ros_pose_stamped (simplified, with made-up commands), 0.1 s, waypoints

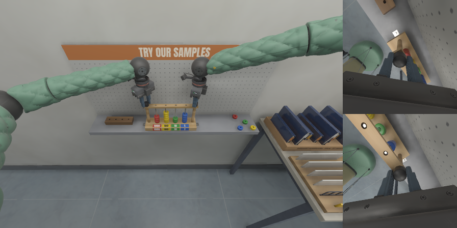R 736 -136 177, 1 1 -100, 93 -37 0, 28. L 737 134 176, 0 -1 -100, 72 -69 0, 29. Base. Head 0 44. Camera 148 -1 670, 72 -1 -70, -1 -100 0
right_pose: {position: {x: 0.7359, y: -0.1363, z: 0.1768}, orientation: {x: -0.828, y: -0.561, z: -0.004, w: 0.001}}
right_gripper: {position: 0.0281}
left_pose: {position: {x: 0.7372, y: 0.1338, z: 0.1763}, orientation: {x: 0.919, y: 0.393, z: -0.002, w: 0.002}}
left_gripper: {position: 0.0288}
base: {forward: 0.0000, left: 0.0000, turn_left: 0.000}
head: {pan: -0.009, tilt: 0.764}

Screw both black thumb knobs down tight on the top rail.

right_pose: {position: {x: 0.7360, y: -0.1363, z: 0.1765}, orientation: {x: -0.828, y: -0.560, z: -0.002, w: 0.000}}
right_gripper: {position: 0.0501}
left_pose: {position: {x: 0.7375, y: 0.1340, z: 0.1765}, orientation: {x: 0.917, y: 0.400, z: 0.000, w: 0.000}}
left_gripper: {position: 0.0498}
base: {forward: 0.0001, left: 0.0005, turn_left: 0.000}
head: {pan: -0.007, tilt: 0.763}
